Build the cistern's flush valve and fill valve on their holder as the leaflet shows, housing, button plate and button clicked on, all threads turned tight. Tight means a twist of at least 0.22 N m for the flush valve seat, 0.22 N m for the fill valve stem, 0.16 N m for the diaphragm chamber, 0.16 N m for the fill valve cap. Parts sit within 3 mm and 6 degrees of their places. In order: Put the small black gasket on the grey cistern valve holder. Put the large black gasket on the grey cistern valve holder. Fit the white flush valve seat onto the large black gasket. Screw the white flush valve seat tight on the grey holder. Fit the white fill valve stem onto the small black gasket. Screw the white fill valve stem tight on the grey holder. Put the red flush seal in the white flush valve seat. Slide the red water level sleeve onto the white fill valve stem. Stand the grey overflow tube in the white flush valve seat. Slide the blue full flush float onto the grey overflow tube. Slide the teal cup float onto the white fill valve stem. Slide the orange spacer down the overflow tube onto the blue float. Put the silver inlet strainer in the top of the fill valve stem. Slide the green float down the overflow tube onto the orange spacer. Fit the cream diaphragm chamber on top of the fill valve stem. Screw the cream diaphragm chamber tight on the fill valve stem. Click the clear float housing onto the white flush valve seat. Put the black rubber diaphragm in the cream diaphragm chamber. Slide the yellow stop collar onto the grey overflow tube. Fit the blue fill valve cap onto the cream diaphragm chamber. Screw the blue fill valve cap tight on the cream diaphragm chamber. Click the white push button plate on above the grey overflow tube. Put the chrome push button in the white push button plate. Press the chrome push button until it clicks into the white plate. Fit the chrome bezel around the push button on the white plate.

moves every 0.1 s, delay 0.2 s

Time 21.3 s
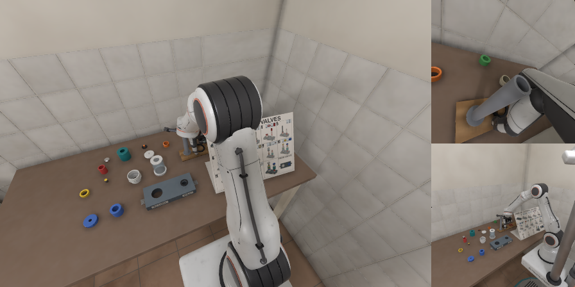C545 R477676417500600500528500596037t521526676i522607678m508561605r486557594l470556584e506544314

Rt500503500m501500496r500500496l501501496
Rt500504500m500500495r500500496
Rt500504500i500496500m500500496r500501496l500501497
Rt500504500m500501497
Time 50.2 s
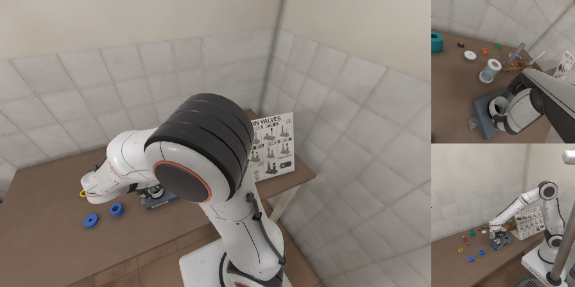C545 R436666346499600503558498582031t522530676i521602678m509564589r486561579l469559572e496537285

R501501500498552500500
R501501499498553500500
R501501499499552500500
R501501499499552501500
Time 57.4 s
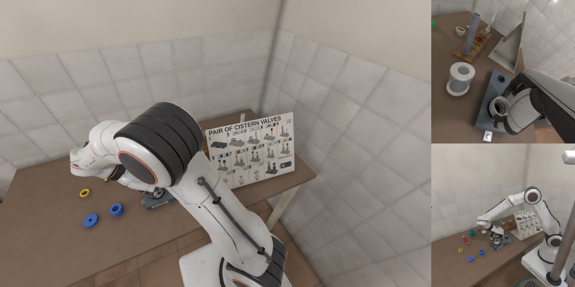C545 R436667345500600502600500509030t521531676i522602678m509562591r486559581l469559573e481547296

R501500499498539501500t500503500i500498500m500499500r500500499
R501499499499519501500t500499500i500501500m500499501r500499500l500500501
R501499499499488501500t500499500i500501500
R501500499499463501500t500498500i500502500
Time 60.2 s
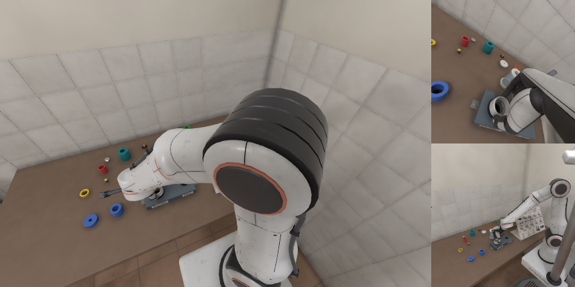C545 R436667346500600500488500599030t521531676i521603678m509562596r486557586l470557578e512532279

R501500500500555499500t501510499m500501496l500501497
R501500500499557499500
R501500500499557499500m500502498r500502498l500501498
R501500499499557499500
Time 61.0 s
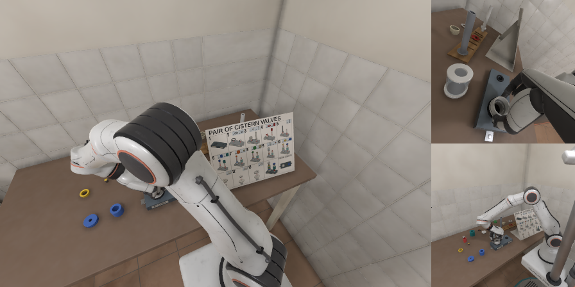C545 R436667345500600502600500503031t522531677i522602678m509564589r486560580l469559572e480548297

R501500499498532501500t500501500i500499500r500499500
R501500499499509501500t500499500i500501500
R501500499499479501500i500502500r500499500
R501499499499457500500t499498500i500502500
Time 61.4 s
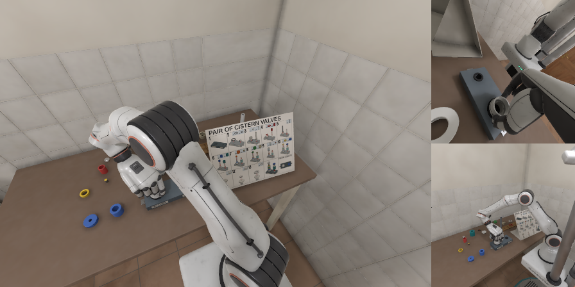C545 R436667345501600501578500438032t523530677i521603678m509564589r486561579l469559572e479553307

R501499500500449500500i500503500
R501498500501448500500t499495500i500504500m500499505r500499502l501498503
R501498500501448500500m500498510r500499505l500498504
R501498500501448500500m500497511r500498510l501497508
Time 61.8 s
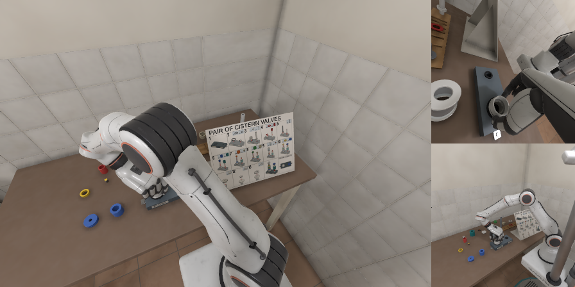C545 R436667345500600499598500482036t522528677i521606678m509564589r486560579l469559572e479550301

R501498500501448499500m500500508l500499506
R501498500501448499500m500500506r500499506
R500498500501448500500r500500503l501500502
R501498499501449501500r500500503l501500502
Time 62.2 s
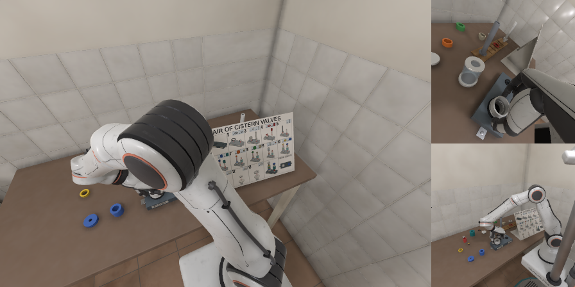C545 R436667345500600499583501555040t522524677i521609678m509561601r486557589l469556580e487542290

R501498499501449501500l501500502
R501498499501449501500t499506500i500495500m499500501r500500502l500499503
R501498499500451501500
R502498498500457501500t500506500i500495500m500500501
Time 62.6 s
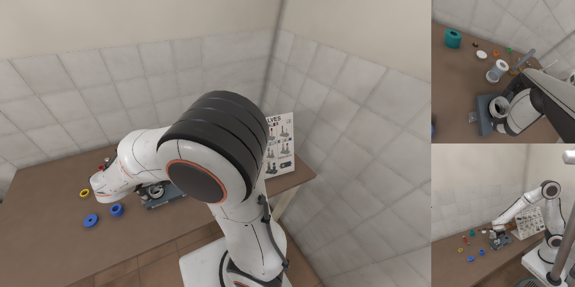C545 R436667346500600500522500598040t522523677i521609678m509562605r486557593l470556582e504534282

R501498498501475501500t500506500i500495500
R501498499501490501500t500501500i500495500
Rt500502499i500497499r500500499
Rt501506499i501493499m500500497r500500497l501501498
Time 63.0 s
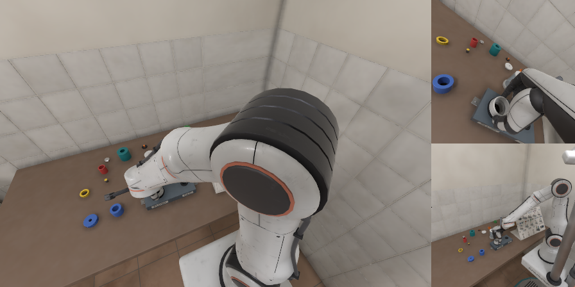C545 R436667346501600500465501594032t522530677i521604678m509561605r486557594l469555585e516532278

R501499500500505501500t501511498i501490498m500499495r500500496l501501496
R501499500500522500500r500500496
R500499500500539500500t501511498i501489498m500500495r500500496l501501496
R500499500500548500500m500500495r500500496l501501496
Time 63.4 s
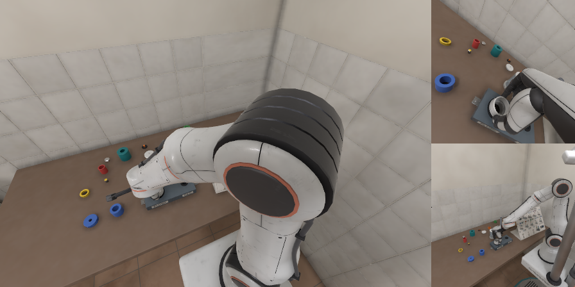C545 R436667346500600500466500594030t521530677i522603678m509561603r486557591l470556582e516532278

R500499500500552499500m500500496r500501496
R500499500500555499500m500500496r500501496l500501497
R501499499500556499500m500500496r499501496l500501497
R501499500499557499500m500500496r499501496l500501497
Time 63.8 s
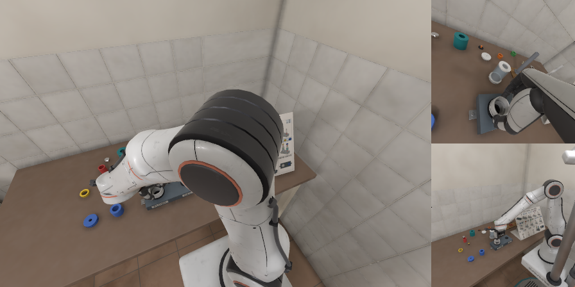C545 R436667346499600500532500595030t521530677i522602678m509561596r486557586l470557577e502535283

R501500500499557499500i501490498m500501497l500501497
R501500499499557499500m500502498r500502498l500501498
R501500499499557500500
R501500500499557501500m500502498r500502499
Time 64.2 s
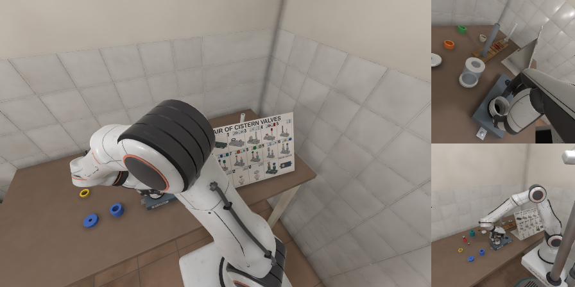C545 R437667345499600501592500539030t521531677i522602678m509561591r486558581l469559574e485544292

R501500500498556501500
R501500499498546501500t500505499i500495499m500500499
R501499499498528501500t500499500i500501500m500499501r500499500
R501499499499500501500
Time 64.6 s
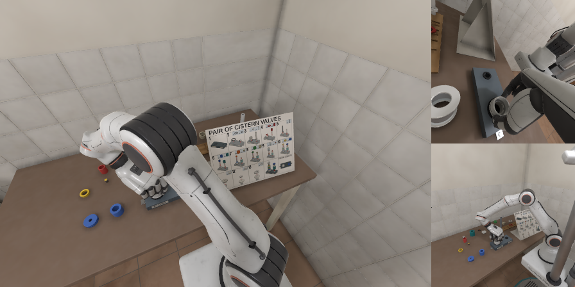C545 R436667345501600502590500456031t521531677i522602678m509564589r486560580l469559573e478552305

R501499499499471501500t500499500i500502500
R501499499500454500500t500498500i500502500
R501499500500449500500t499497500i500503500
R501499500500449500500t500495500i500504500m500499507r500499503l500499502
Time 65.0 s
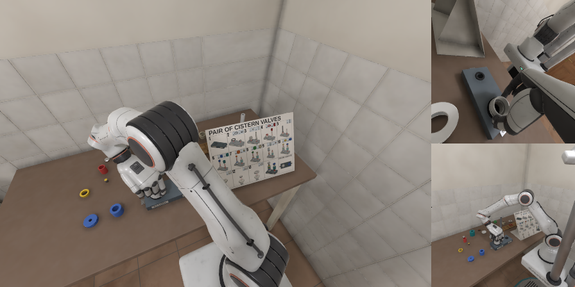C545 R436667345500600500588500452033t522529677i522604678m509563590r486559580l469559573e478552305

R501498500501448500500m500498510r500498509l501497507
R501498500501449499500m500499510l500498505
R501498499501449499500m500500507r500499504l500499503
R501498499501449500500m500501505r500500503l501498504
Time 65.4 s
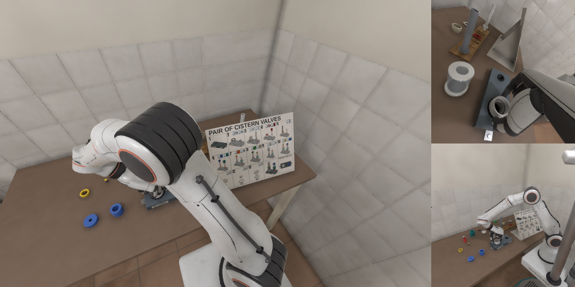C545 R436668345499600499597501526039t521524677i522609678m509561597r486558584l469557576e483545294

R501498499501448501500r500500503
R501498499501449501500l501499504
R501498500501449501500t500502500m500500501r499500503l500501503
R501498499500451501500t500506500i500495500
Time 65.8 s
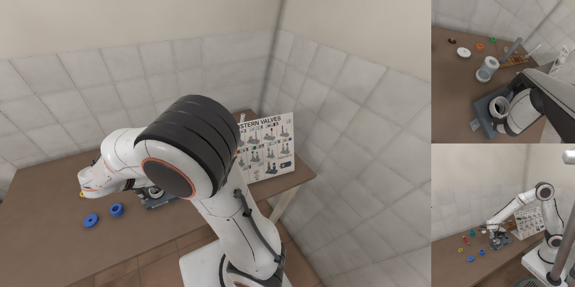C545 R436668346500600499551500586040t522524677i522609678m509562604r486557591l470555582e497537285

R501498499500453501500
R501498499501462501500t500505500i500496500
R502499499501481501500t500505500i500496500
Rt499499500i499496500
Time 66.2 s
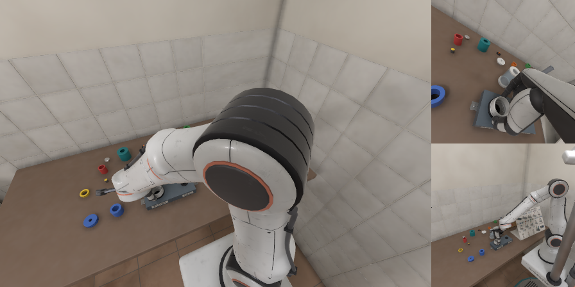C545 R436667346501600499480501598034t522528677i522605678m509562605r486557594l469556584e513532280

R501499500500499501500t499501500i500498500
Rt500505499i501495499m500500498r500500498l501500498
Rt500510498i501491498m500499495r500500496l501501496
R501499500500509500500i501491498r500500496
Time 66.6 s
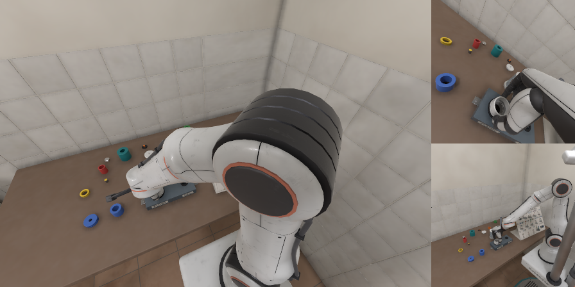C545 R436667346500600500463500593033t521529677i521604678m509562605r485557594l469556585e516532278

R501499500500528500500t500510499i501490499m500500495r500500496l501501496
R501499500500543500500m500500495r500501496l501501497
R501499500501550500500m500500496r500501496l501501497
R501499500500553499500m500500496r500501496l500501497
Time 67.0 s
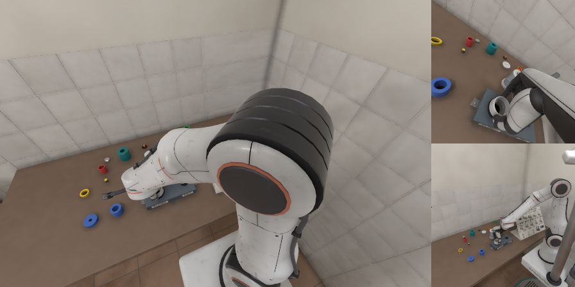C545 R436667346500600500481500598030t522531676i522603678m509561600r486557589l470557580e513532279

R501500500499554499500m500500496r500501496l500501497
R501500500499556499500t501510498m500500496r500501496l500501497
R501500500499557499500m500501496r500501496l500501497
R501500500499557499500
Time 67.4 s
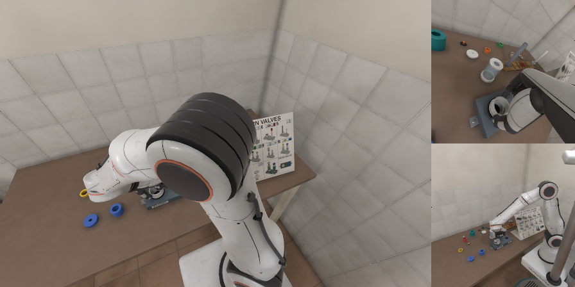C545 R436667346499600501556500583030t521531677i522603678m509561594r486558584l470558576e496537285

R501500500499557499500m500502498r499502498
R502500500499556500500
R502500499499556501500
R502500499499555501500t500508499i500493499
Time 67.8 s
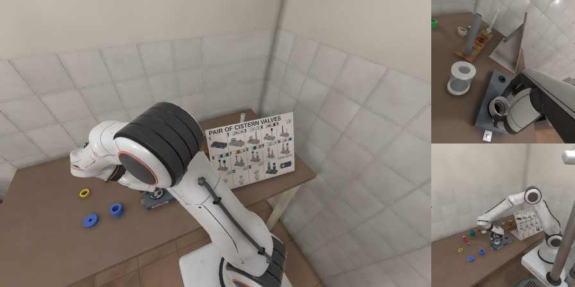C545 R436667345500600502599500512031t522531677i522603678m509563590r486560580l469559573e481547296

R501500500498541501500t500503500i500498500
R501500500498521501500t499500500i500501500r500499500
R501500499499491501500t500499500i500502500
R501500499499464501500t500499500i500502500
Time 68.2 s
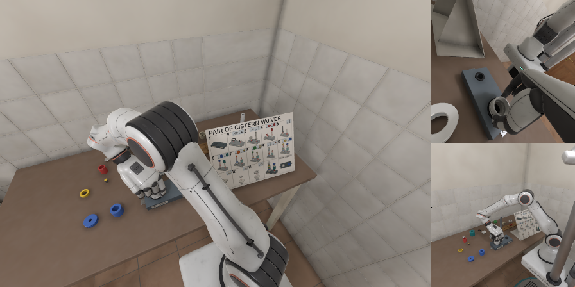C545 R436667345501600501580500440032t522530677i522603678m509564589r485560580l469559573e478553307

R501499499500451500500t500498500i500502500r500501500
R501498500500449500500t500495500i500505500m500499502r500500501l500499501
R501498500500448500500m500499508r500500505l501497504
R501498500501449500500m500499508r500499505l502496505
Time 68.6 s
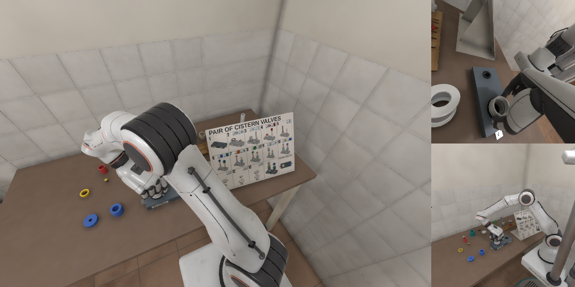C545 R436668345500600500597500475035t522528677i522605678m509564589r486560580l469559573e478551302

R501498500501449500500t499499500m500500509r500498509l501498507
R501498500501449500500m500500508
R500498500501449500500m500500506r500499506l500501504
R500498499501448500500m500500504l501500503
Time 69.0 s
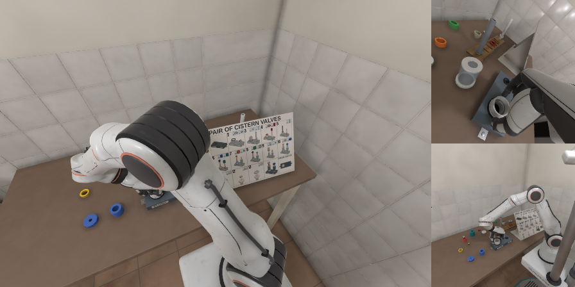C545 R437668345500600499587501549041t522524677i522609678m509562598r486558587l470555579e486543291

R501498499501449501500r500500502
R501498499501450501500t500504500i500497500r500500502l500500502
R501498499500450501500t500506500i500494500r500500501l500500501
R501498499500452501500t500506500i500494500
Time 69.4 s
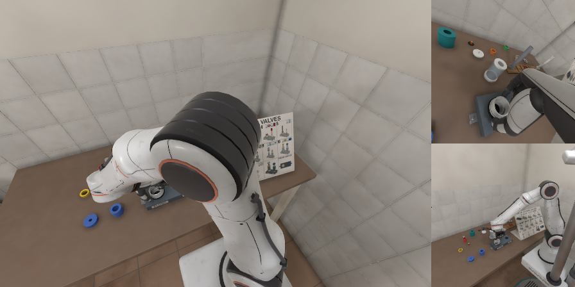C545 R436668346501600499529500596041t521524677i522609678m509562605r486557593l470556583e502535283

R502498499501468502500t500506500i500494500
R502498499501486502500t500505500i500494500
Rt500502499i500496499
Rt501505498i501492498m500500497r500500497l501500498
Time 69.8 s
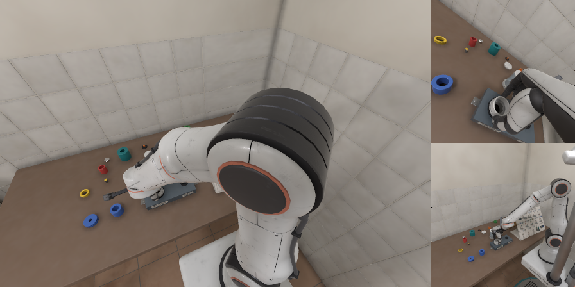C545 R436668346501600500466501594032t521530677i522604679m509562605r486557594l470556584e516532279

R500499500500501500500t500509498i501488497m500499495r500500496l501501496
R500498500500514500500i501488498r500500496
R500498500500533500500m500500495r500500496l501501496
R500498500500546500500m500500495r500500496l501501497
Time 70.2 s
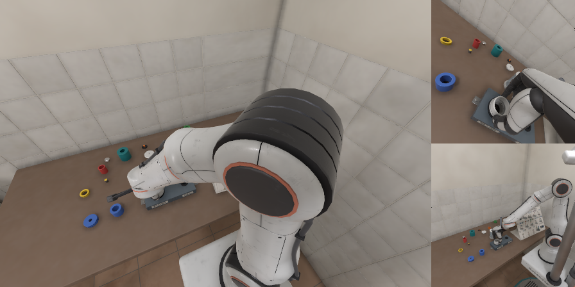C545 R436668346500600500463500593030t521531676i521603678m509562602r486557591l470556582e516532278

R500499500500552500500t501510498i501490498m500500496r500501496l500501497
R501499500500554499500m500500496r500501496l500501497
R501499500500556499500t502510498m500500496r500501496l500501497
R500499499500556499500m500500496r500501496l500501497
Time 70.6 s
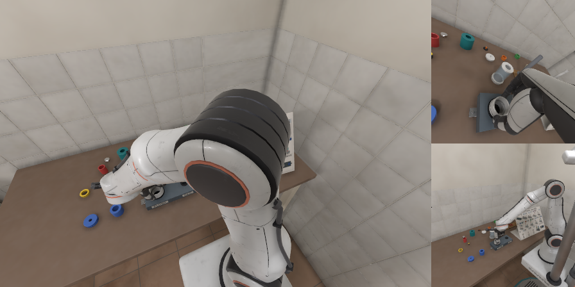C545 R436668346499600500524500597030t520530676i521602678m509562596r486557586l470557578e504534282

R501499499499557499500m500501496r499501497l500501497
R501499500499558499500
R501499500499557500500m500502498r499502498
R501499500499556500500
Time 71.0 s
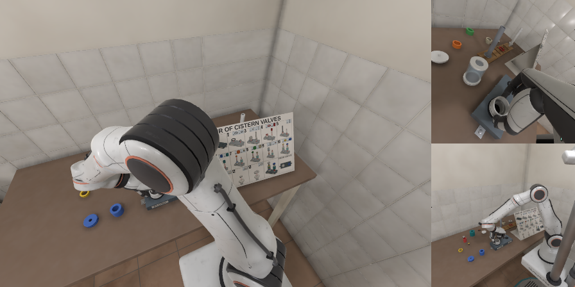C545 R437668345499600501588500547030t521531676i521602678m509562591r486559582l469559574e486543291

R501499500499557501500
R501499500499552501500t501506499i501493499
R501499500498536501500t500501500i500498500
R501499499498512501500t500499500i500501500r500499500
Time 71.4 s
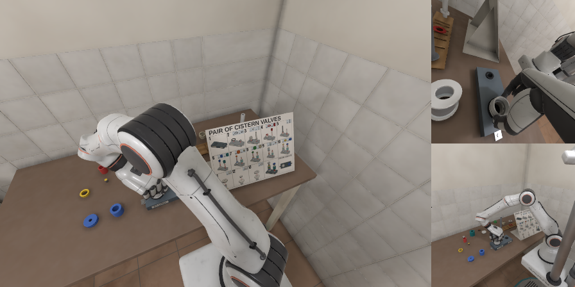C545 R436668345501600502593500464031t521531676i521602678m509564589r485560580l469559573e478552303

R501499499499482501500t500499500i500501500
R501499499500459501500t500498500i500502500
R501499499500450500500t500498500i500502500
R501498500500448500500t500496500i500505500m500499504r500499503l500499502
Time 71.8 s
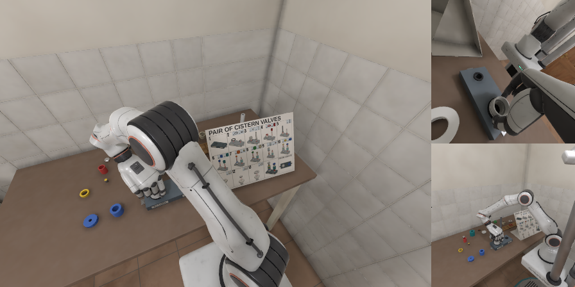C545 R436668345500600500584500447034t521529676i521604678m509564589r486559580l469559573e478553306

R501498500500449500500i500504500m500499508r501497504l501496504
R501498500501449500500m500499508r500499508l501498507
R501498500501449499500m499500509r500499506l501499504
R501498499501448499500t500499500m499499508r500499504l500500502
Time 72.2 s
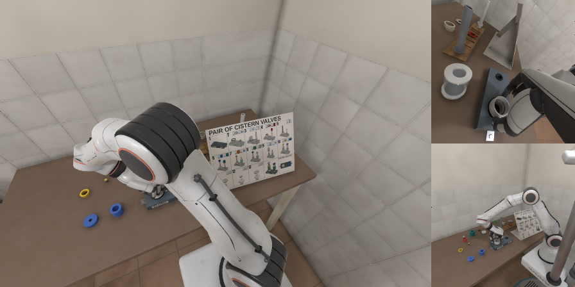C545 R436668345499600499598501519039t521525676i521609678m509563593r486557583l469557575e482546295

R501498499501448500500r500500503l500500502
R501498499501449501500m500500503r500500503
R501498499501449501500r500500503l501500502
R501499499500450501500t500504500i500496500r500501503l501499504
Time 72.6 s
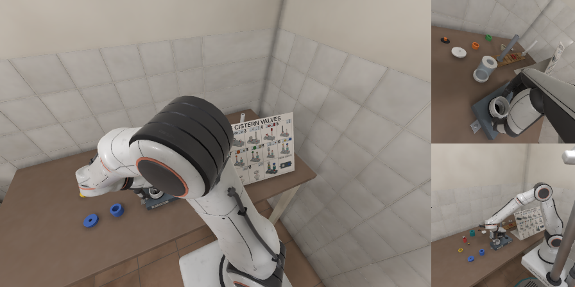C545 R436668346501600499557500582040t521524676i521609678m508562604r486556590l469556580e495538286

R501499499500452501500t500505500i500495500
R501498499500456501500t500505500i500495500
R502498499501472501500t500504500i500495500
Rt500504500i500495500
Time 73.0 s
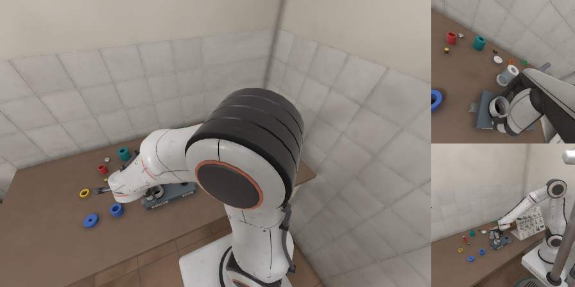C545 R436668346501600499487501599036t521527676i522606678m509562605r486557594l470555584e511533280

R501499500500499502500t500500501i500498499
R501499500t500503500i500495499m500500499r500500499l500500499
Rt501507499i501491499m500500495r500500496l501500496
R501499499500501500500t501512498i501487498
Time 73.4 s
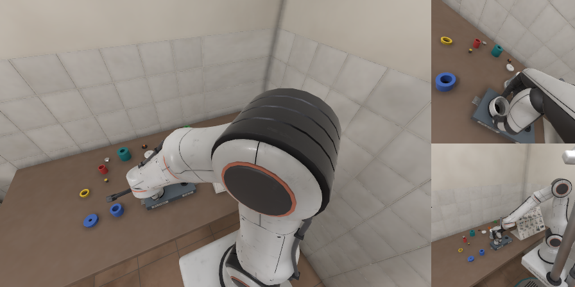C545 R436668346500600500463500593032t521529677i522604678m509562605r486557594l470555585e516532278

R501499499500503500500t501520496i502480496m500500495r500500496l501501496
R501499500500506500500t502523494i503476494m500500496r500500496l501501496
R501499500500512500500t502525494i503473493m500500496r500500496
R501499500500517500500m500500496r500501496l500501497
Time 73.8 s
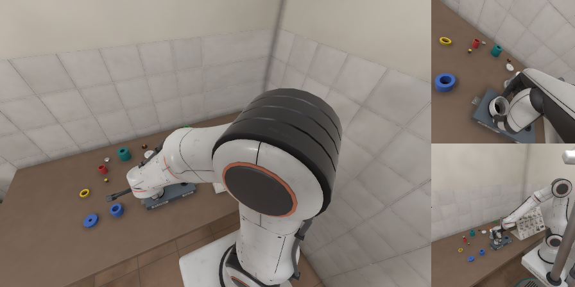C545 R436668346500600500465500594030t521531677i522602678m509562600r486557590l470556580e516532278

R501499500500519500500m500500496r499501496l500501497
R501499499500519500500t502525494m500500496r499501496l500501497
R501499500500519499500m500500496r499501496l500501497
R501499500500519499500
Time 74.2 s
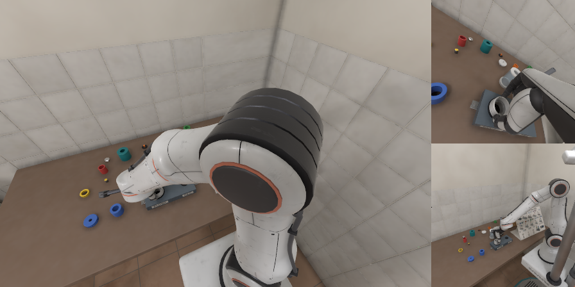C545 R436668346499600500487500599029t521532676i522602678m509562594r486558584l470557576e512532280

R501499499500519500500m500502498r500502498l500501498
R501499500500519500500
R501499500500518499500
R501499499500519499500r499502499
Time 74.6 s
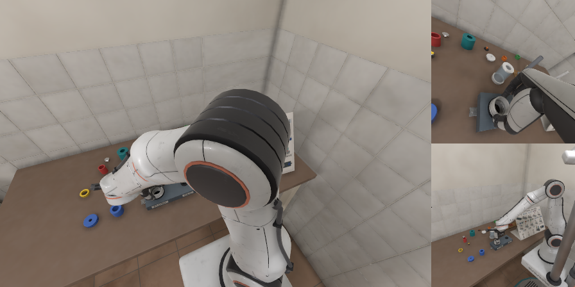C545 R436668346499600500516500599029t522532676i522602678m509563590r486559580l469559573e506534281

R501499499500519500500
R501499500499519500500
R501499500499518500500
R502499499500519500500
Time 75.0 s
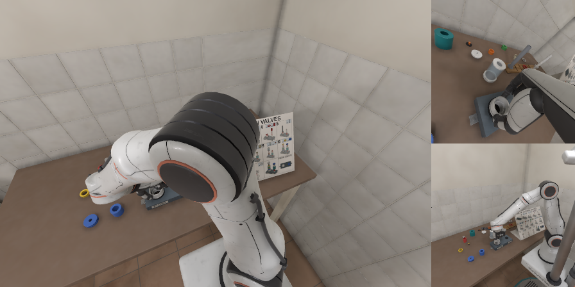C545 R436668345500600501543499590030t521532676i522602678m509564589r485561579l469559572e499536284

R502499499500519500500
R502499499500519499500
R502499499499520499500
R502499499499519500500t507525494
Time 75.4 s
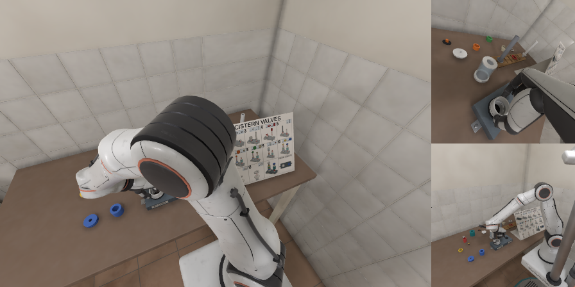C545 R436668345499600501566500575030t519532676i522602678m509564589r485561579l469559572e492539286

R503499498499515500500
R502499499500493500500
Rt511525494
hold
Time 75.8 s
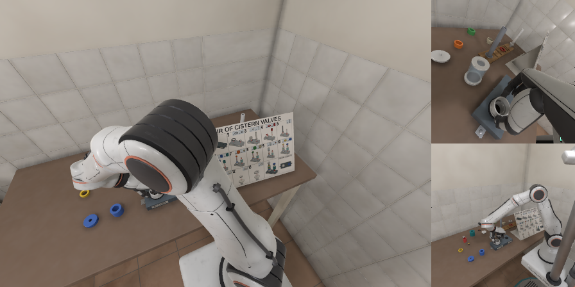C545 R436668346500600501583500556030t516532676i524602678m509564589r485561579l469559572e487542289

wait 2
Rt503513498i500487498
R501499500500500500500t500499500i500499500
Ri500501500
R501499499t501499500i501501500
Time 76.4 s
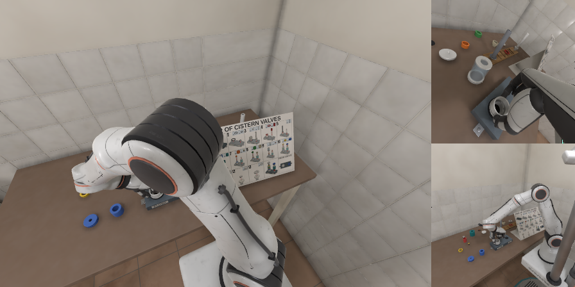C545 R436668346500600501576500565030t520531676i522602678m509564589r485561579l469559572e489540288

Rt500499500i500501500
Rt501497500i500502500
Rt501492500i499507500m500498506r500498505l501498505
Rt501494500i499507499m500499508l500498504
Rt501496500i499503499m500500508r500497509l501498508
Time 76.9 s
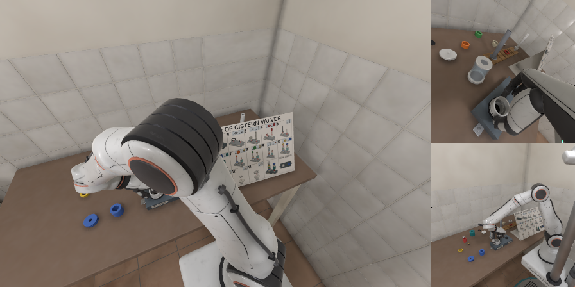C545 R436668346500600501576500565035t520529676i523605678m509564589r485561579l469559572e489540288

Rm500500508r500500506l501499505
R501491500500498500500i500499500m500499507r500501505l501500503
R501479500500494500500m500499505r500500503l500500502
R501474500500485500500l500500502
